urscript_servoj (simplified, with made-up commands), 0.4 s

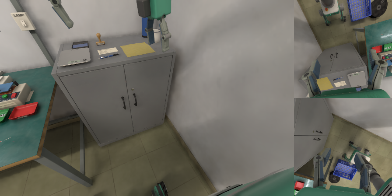R joints 156 8 29 93 -29 -73 -69, 489 -195 1084, 4 -16 -99, -97 -25 0, 65. L joints 155 7 41 83 -21 -82 40, 462 105 1156, 0 0 -100, 0 100 0, 116. Torso joints 218. Base. Camera 119 -27 1226, 68 -24 -70, -33 -94 0
right: servoj([2.7188, 0.1315, 0.5103, 1.6280, -0.5036, -1.2656, -1.2115])
right: rq_move(112)
left: servoj([2.7131, 0.1232, 0.7210, 1.4570, -0.3725, -1.4348, 0.6986])
left: rq_move(0)
set_torso([0.218])
set_base([0.000, 0.000, 0.0000])

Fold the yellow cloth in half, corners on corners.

right: servoj([2.7197, 0.1319, 0.5104, 1.6290, -0.5034, -1.2661, -1.2113])
left: servoj([2.7140, 0.1235, 0.7214, 1.4581, -0.3719, -1.4349, 0.6992])
set_base([0.119, 0.011, -0.0576])
